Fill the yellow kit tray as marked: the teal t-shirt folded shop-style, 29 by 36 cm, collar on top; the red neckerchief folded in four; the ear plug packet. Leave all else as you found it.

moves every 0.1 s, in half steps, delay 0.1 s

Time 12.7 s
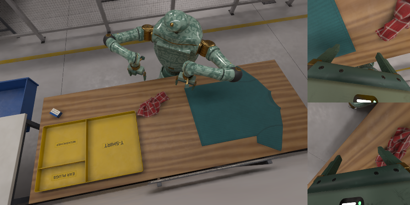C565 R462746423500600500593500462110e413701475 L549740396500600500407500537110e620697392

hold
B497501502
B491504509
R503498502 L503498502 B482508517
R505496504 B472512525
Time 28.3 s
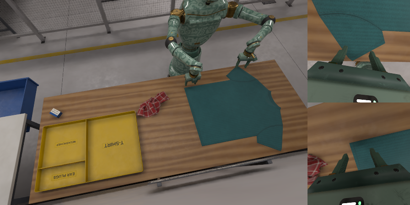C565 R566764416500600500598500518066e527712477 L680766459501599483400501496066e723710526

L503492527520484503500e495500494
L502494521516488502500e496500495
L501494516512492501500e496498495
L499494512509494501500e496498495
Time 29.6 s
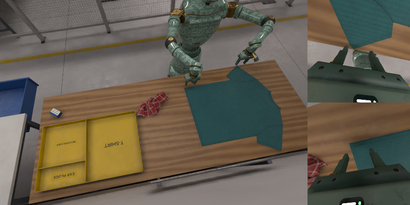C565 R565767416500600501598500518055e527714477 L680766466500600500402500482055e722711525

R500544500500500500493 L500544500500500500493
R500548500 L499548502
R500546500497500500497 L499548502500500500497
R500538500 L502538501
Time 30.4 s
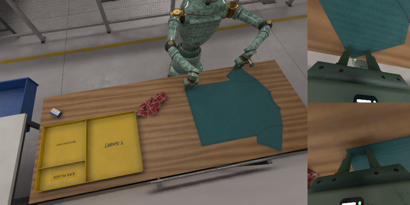C565 R565781416500600500598500518045e527721477 L680781466500600500402500483045e722718524

hold
R502502501 L502502501
R500506503 L502506501
R499508504 L500506500
R498506503 L501506498
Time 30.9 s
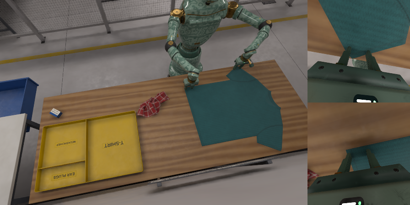C565 R565782416500600500598500518045e527722478 L680781466500600500402500483045e722718524

R499504502
L502508501
hold
hold
R500502500501502498493 L502506501500500500493
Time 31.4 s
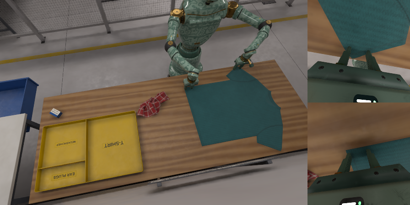C565 R565782417500600499598500518045e527722478 L680782466500600500402500483045e722719524

R500502500501502498490 L502504501500500500490
hold
R500502500500500500493 L500504500500500500493
hold
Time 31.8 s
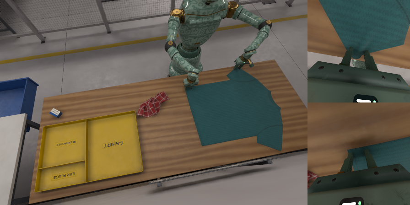C565 R565782416500600499598500517028e527722478 L681782466500600500402500483029e722719524

R502502501500500500496 L499504502500500500495
hold
hold
R499502502501500498494 L502504501500500500495
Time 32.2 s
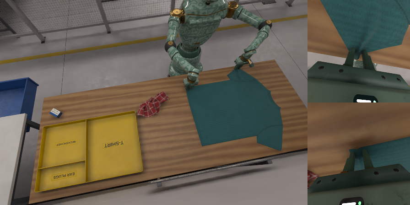C565 R565782416500600499598500517024e527722478 L680781466500600499402500483024e722719525

hold
hold
R500502500502500501495 L500504503503500500495
hold
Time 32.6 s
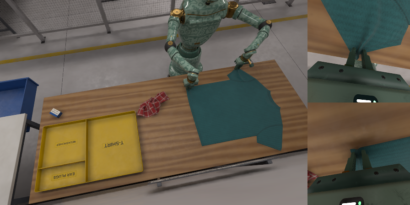C565 R565782416500600500598500517013e527722477 L681781466500600500401500483014e722719524

R502502501500500500500 L500504500500500500500
hold
R500502500500500500496 L500504503500498500496
hold
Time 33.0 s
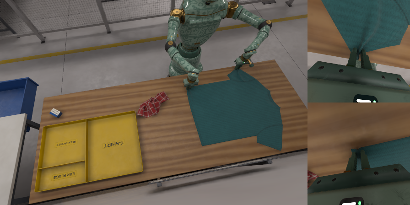C565 R565782416500600500598500517009e527722477 L680781466500600500402500482010e722719525

hold
hold
R499502502500500500497 L502504501501500498497
L502504501501500498497
hold
